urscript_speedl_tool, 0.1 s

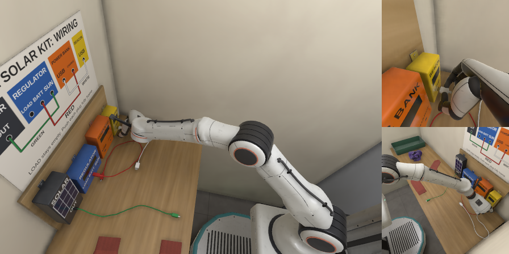R -216 816 637, -53 84 7, 17 2 99, 4, tips 24 47 155, 26 81 157, 9 64 89, -15 60 80, -31 60 72. Camera 892, 12 75 65, 99 -16 0

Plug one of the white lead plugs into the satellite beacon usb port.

speedl(in_tool([0.000, 0.000, 0.000, 0.00, 0.00, 0.00]), a=5)
rq_move(255)
set_thumb([0.010, 0.056, -0.029])
set_index([0.009, -0.050, -0.029])
set_middle([0.000, 0.000, 0.000])
set_ring([0.000, 0.000, 0.000])
set_little([0.000, 0.000, 0.000])
